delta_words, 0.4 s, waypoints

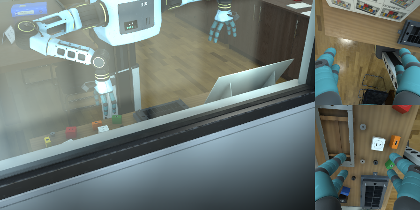R -245 794 1350, -1 100 0, -49 0 87, 78, tips 19 -47 131, 19 48 131, -19 48 131, -19 -48 131. L 303 628 1722, 0 100 0, -81 0 -59, 112, tips 19 66 131, 19 -66 131, -19 -66 131, -19 66 131. Base. Camera 966, -1 51 86, 100 3 0

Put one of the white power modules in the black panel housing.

R left 16 down 64 away 18 ccw 45 close 27t500514499i500479498m500479498r500521498 L right 0 B500500500
